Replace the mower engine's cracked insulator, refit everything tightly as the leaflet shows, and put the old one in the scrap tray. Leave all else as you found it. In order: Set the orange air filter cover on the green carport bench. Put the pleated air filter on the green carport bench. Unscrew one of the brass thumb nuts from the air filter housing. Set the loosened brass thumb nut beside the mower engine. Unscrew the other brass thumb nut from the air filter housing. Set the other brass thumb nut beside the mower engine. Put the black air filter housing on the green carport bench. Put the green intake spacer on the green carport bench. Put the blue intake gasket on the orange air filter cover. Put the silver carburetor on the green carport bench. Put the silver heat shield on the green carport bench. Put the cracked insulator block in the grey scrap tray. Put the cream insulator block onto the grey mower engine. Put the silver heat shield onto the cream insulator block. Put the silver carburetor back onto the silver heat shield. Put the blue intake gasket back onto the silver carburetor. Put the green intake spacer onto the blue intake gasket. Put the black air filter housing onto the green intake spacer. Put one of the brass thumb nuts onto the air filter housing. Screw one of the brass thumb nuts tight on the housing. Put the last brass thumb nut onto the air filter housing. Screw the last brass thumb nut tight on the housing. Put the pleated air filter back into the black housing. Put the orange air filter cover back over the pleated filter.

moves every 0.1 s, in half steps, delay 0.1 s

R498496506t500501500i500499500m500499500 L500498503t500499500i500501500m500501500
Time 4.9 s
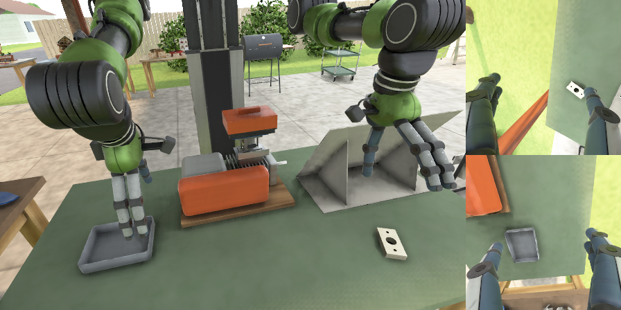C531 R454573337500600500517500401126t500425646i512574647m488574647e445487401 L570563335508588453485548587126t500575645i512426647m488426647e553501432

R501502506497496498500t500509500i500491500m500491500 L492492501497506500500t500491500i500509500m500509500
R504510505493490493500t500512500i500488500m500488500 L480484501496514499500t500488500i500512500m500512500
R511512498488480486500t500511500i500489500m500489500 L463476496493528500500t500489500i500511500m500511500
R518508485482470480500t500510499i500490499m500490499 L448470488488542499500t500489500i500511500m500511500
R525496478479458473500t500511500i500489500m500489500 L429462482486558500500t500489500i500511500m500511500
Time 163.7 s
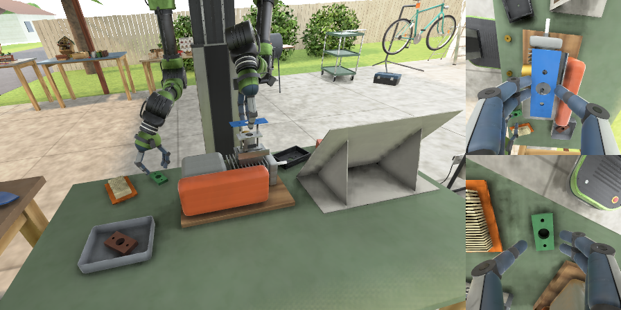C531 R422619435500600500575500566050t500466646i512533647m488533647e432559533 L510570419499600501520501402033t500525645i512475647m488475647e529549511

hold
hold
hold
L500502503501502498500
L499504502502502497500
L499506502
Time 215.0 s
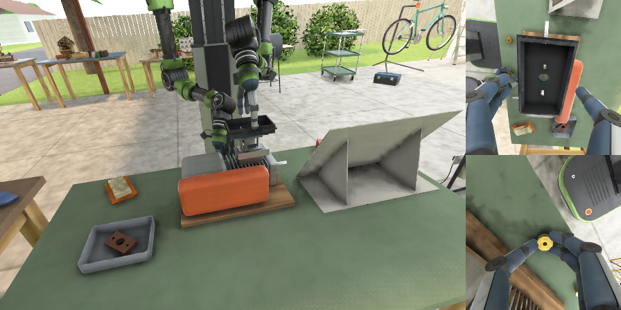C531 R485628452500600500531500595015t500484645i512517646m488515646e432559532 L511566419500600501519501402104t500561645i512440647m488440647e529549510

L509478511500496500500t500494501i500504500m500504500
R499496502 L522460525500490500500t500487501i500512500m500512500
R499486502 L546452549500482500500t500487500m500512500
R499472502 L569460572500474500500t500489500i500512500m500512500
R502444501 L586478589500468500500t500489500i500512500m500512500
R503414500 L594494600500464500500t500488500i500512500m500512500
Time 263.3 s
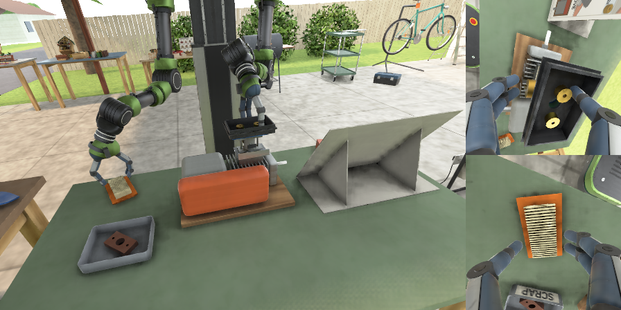C531 R391617420500600501581499559066t500458646i512541647m488541646e427557514 L515576427509597476536475410079t500551646i512454646m488454647e533556532

Lt500496500
hold
hold
Lt500497500
L498500503
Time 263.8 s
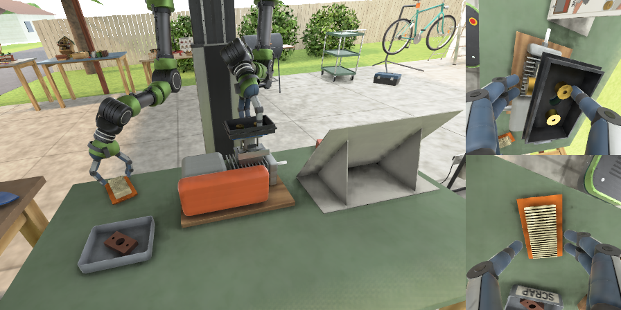C531 R391617420500600500581499559066t500458646i512541647m488541646e427557514 L514576427509597476535475410078t500549646i512454646m488454647e533556531

L494498505t500497500
L490498508
L487498508
L484500509t500496500
L485498511t500495500
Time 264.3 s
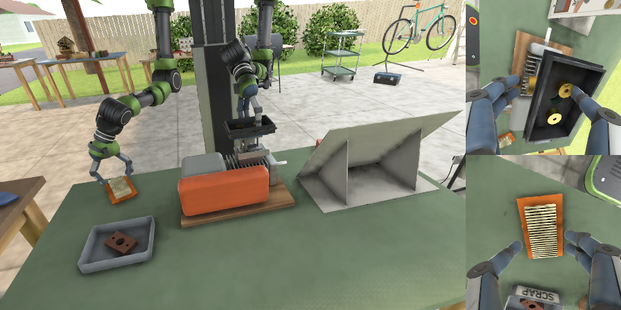C531 R391617420500600500581499559066t500458646i512541647m488541646e427557514 L513576427509597476535474410078t500550645i512454646m488454647e532556531

L486498512t500494500
L489498516
L490498518t500493500
L493498520t500492500
L495498521
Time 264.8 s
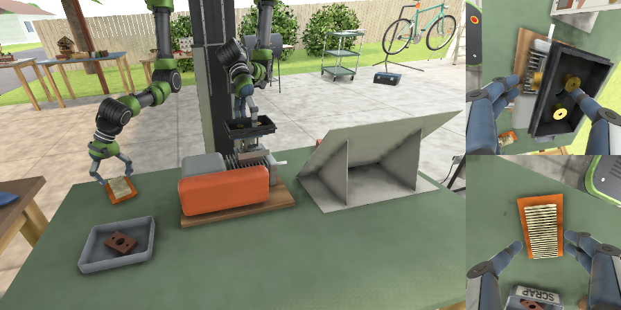C531 R391617420501600500581499559066t500458646i512541647m488541646e427557514 L510576428509597476535475410079t500550645i512454646m488454647e532556532

L500500522t500491500
L504498522t500490500
L507498522
L508498523t500489500
L513500524
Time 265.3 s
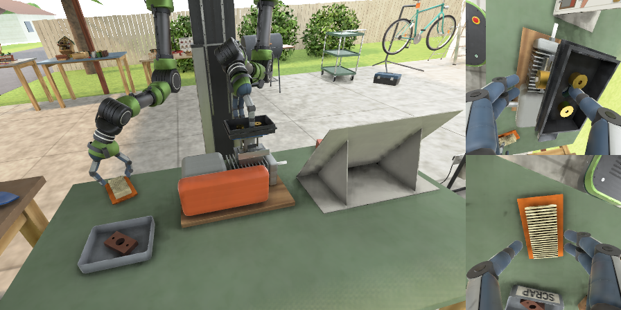C531 R391617420501600500581499559066t500458646i512541647m488541646e427557514 L509576431509597476534475409078t500549645i512454646m488454647e532557534

L515500520
L521500519
L503498502500500500500t500495500
L502500501500496500500
hold
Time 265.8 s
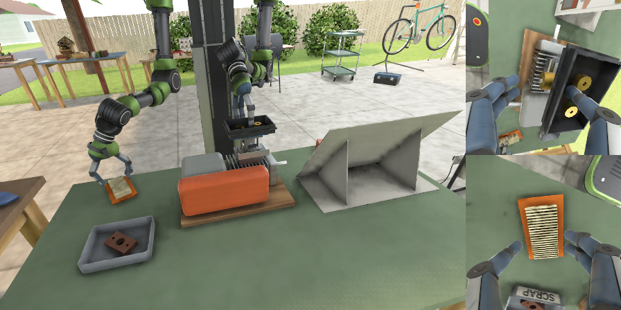C531 R390617420501600501581499559066t500458646i512541647m488541646e427557514 L509576433508597476532474409073t500545645i512454646m488454647e534557536

L500498500t500502500
Lt500505500
Lt500506500
Lt500507500
L502486501503498500500t500507500
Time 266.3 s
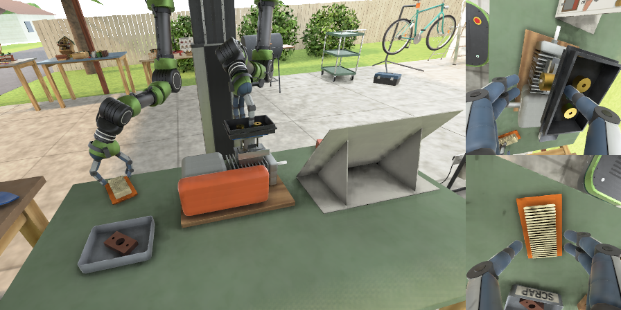C531 R391617420501600500581499559066t500458646i512541647m488541646e427557514 L509576433509597476534475410071t500542645i512454646m488454647e533557535

L503472500508498503500t500507500
L504454498517498507500t500507500
L505442496526498511500t500507499
L505444496532500513500t500507499
L504454498534500514500t500503500
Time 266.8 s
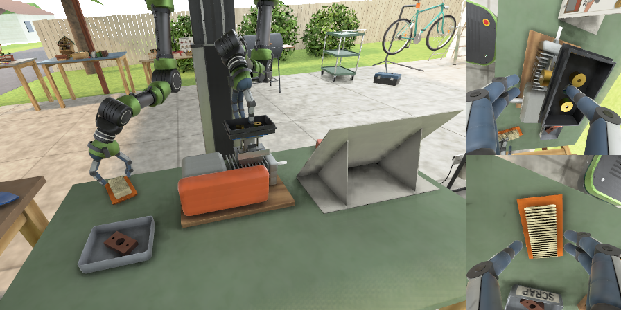C531 R391617420501600500581499559066t500458646i512541647m488541646e427557514 L509571433506598483536482408076t500547646i512454646m488454647e531556530

L503468500528500509500t500498500
hold
Lt500497500
hold
hold
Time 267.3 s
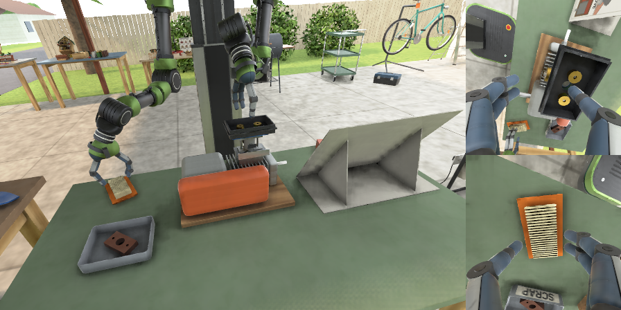C531 R391617420501600500581499559066t500458646i512541647m488541646e427557514 L509565433500600500537500407077t500548645i512454646m488454647e529552519

hold
L508500496500484500500t500497500i500503500m500502499
L514500488499468502500t500489500i500511500m500510499
L519500479499452502500t500488500i500512500m500512500
L523500474500440500500t500488500i500512500m500512500
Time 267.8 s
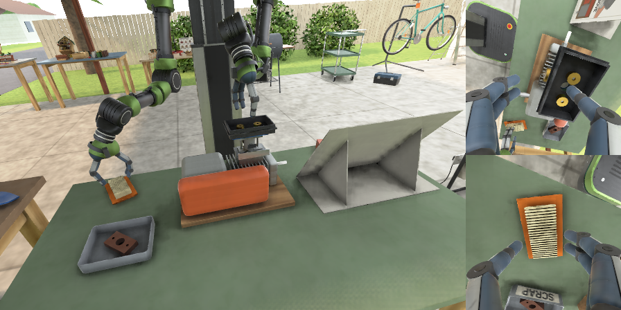C531 R391617420501600500581499559066t500458646i512541647m488541646e427557514 L510565432500600500543500410070t500544645i512457646m488457646e528552518

L523500470500432500500t500488500i500512500m500512500
L525498468500428500500t500488500i500512500m500512500
L525498468500428500500t500495500i500504500m500504500
L526500469500428500500t500496499i500503499m500503499
L524500473500434500500t500497500i500503500m500503500
